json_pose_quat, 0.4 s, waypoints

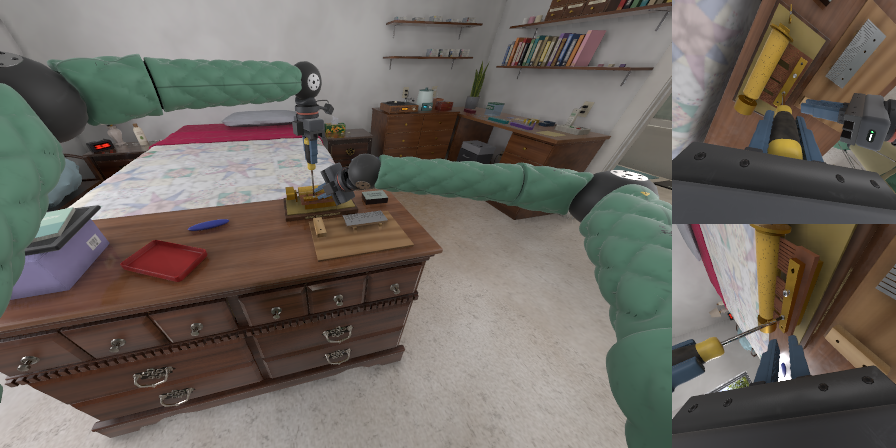R 804 -22 113, 60 56 -58, -42 -40 -82, 14. L 856 1 212, 0 -1 -100, -89 -45 1, 29. Base. Head -6 35. Camera 143 -9 461, 81 -8 -58, -10 -100 0
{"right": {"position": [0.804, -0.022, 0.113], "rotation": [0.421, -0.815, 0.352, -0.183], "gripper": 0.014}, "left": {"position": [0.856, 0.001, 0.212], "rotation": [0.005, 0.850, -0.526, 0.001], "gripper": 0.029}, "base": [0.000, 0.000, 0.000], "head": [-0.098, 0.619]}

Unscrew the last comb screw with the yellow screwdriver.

{"left": {"position": [0.856, -0.001, 0.208], "rotation": [-0.001, 0.994, -0.114, 0.000], "gripper": 0.000}, "base": [0.000, 0.000, -0.001]}
